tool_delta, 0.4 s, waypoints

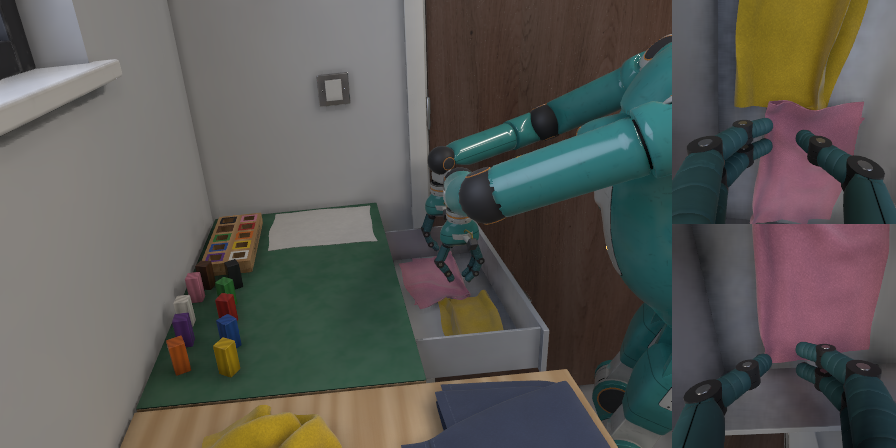R 225 673 1314, -1 100 1, -100 -1 -4, 23, tips 0 -21 146, 12 20 146, -12 19 147. L 232 672 1137, -1 100 1, -99 -1 -14, 22, tips 0 20 145, 12 -19 146, -12 -19 147. Base. Camera 1415, -4 41 91, 100 10 0

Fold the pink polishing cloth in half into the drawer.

R504558494500500499500t500499500i500501500m500500500 L504556495500501446501t500500500i500500500m500500500 B500500500
